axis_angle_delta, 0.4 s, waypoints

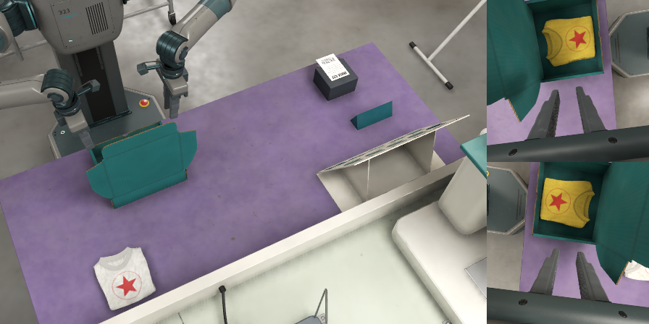R 621 -154 261, -1 10 -100, 100 0 -1, 31. L 622 110 262, 0 -10 -100, -100 0 0, 31. Base. Camera 1698 -226 1669, -48 27 -84, 45 89 2

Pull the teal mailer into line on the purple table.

right position: 9.5 -1.7 3.2; rotation: -1.00 -0.08 0.01 5.4
left position: 9.5 1.8 3.2; rotation: 1.00 -0.05 0.00 5.8
base: 0.0 0.0 0.0
